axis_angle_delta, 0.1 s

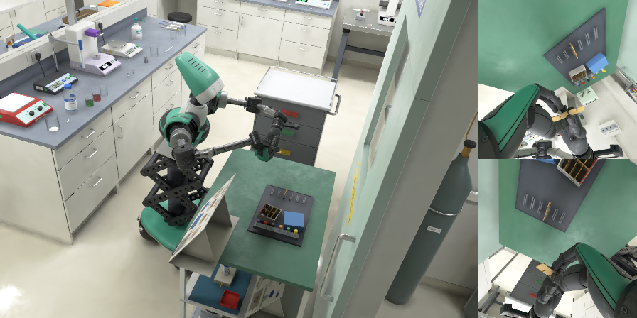R 548 -205 242, 32 92 -21, -5 -20 -98, 0, tips 15 41 124, 23 53 125, 6 54 125, -10 43 56, -22 41 51. L 540 -172 236, -5 -98 18, 9 18 98, 20, tips 15 -29 124, 24 -64 126, 7 -64 125, -10 -40 65, -22 -40 58. Base. Camera 675 -1906 1386, -14 80 -58, 97 23 9

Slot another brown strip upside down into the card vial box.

right position: 0.0 -0.8 -0.2; rotation: -0.76 0.50 0.41 1.2; thumb: 0.1 1.0 -0.4; index: -0.1 -0.5 -0.2; middle: 0.0 -0.4 -0.2; ring: 0.0 -0.1 0.0; little: 0.0 0.0 0.0
left position: 0.0 0.2 0.0; gripper: 2.0; thumb: 0.0 0.0 0.0; index: 0.0 0.0 0.0; middle: 0.0 0.0 0.0; ring: 0.0 0.0 0.2; little: 0.0 0.0 0.1
base: 0.0 0.0 0.0
